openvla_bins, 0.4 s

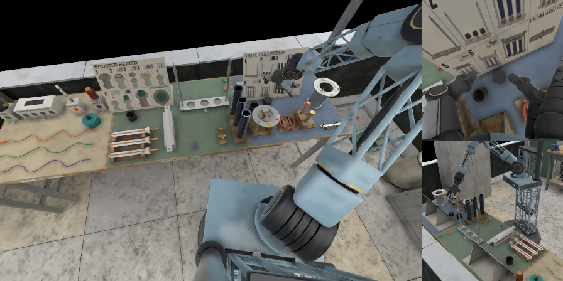R 379 -338 1039, 0 -4 100, 94 35 2, 67, tips 0 -46 176, 30 125 157, 0 44 178, -30 125 157. Camera 1688, 0 -47 -88

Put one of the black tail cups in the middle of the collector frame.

132 139 139 144 116 79 112 128 128 128 128 128 128 128 128 128 128 128 128
